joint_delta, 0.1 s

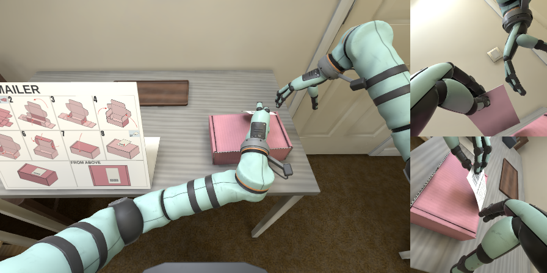R joints 59 48 -19 76 120 -117 -10, 573 -273 946, -4 -13 -99, 27 95 -14, 81, tips 13 -11 103, 18 89 104, 3 90 105. L joints 49 -2 -59 88 -36 -78 109, 525 -160 960, 84 -28 -47, -50 -4 -87, 0, tips 14 -35 104, 17 -43 105, 4 -45 105. Torso joints 218. Base. Head 0 43. Camera 156 -2 1334, 61 0 -79, 0 -100 0

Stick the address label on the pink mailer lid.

R495487493520483513514499t500500500i500501500m500500500 L492505471483487488542500t503492497i500507497m500502499 B500500500
